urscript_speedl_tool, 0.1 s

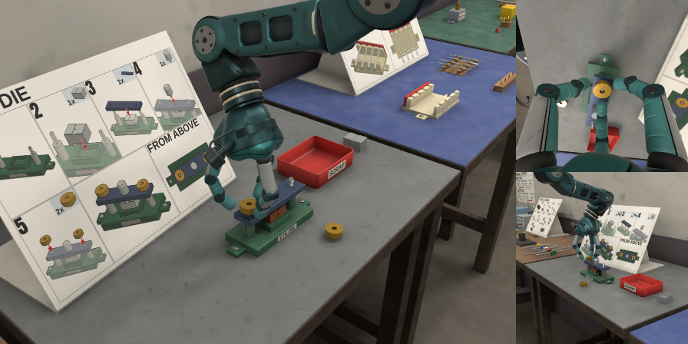R -13 465 686, 1 100 1, -52 0 85, 42, tips 0 -29 152, 25 15 152, -25 15 152. Base. Camera 549, 0 52 86, 100 0 0

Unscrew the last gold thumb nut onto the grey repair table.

speedl(in_tool([0.000, 0.000, 0.000, -0.01, 0.01, 1.93]), a=5)
rq_move(184)
set_thumb([0.000, 0.000, 0.000])
set_index([0.000, 0.000, 0.000])
set_middle([0.000, 0.000, 0.000])
set_base([0.000, 0.000, 0.00])
